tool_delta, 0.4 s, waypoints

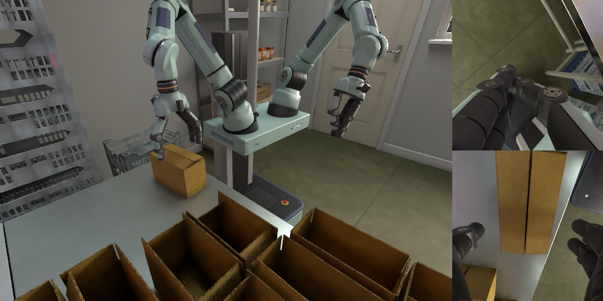R -162 352 679, 7 100 -5, 62 0 78, 124, tips 0 -74 177, 15 73 178, -15 73 178. L 377 340 783, -38 88 -28, -91 -41 -9, 0, tips 0 -20 173, 15 -27 192, -15 -27 192. Camera 509, -1 48 88, 100 2 0

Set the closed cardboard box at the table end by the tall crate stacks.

R500500502500500500501t500500500i500500500m500500500 L482465575t500478482i500505499m500505499
